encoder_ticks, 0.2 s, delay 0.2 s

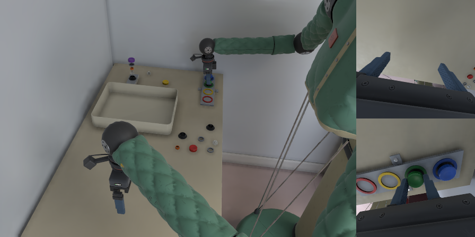R joints -13 47 2 103 48 -95 9, 498 -595 846, -14 0 -99, 0 -100 0, 35. L joints 47 57 -54 108 68 -94 43, 716 367 1076, 0 0 -100, 0 -100 0, 110. Torso joints 916. Base. Camera 543 867 1803, 6 -75 -65, -99 -12 4
1901,2588,2072,3224,2592,964,2146,35,2581,2697,1433,3273,2826,976,2532,110,916,0,0,2048

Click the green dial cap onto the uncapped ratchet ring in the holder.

1886,2586,2081,3231,2590,979,2144,21,2581,2697,1433,3273,2826,976,2532,110,916,0,0,2048
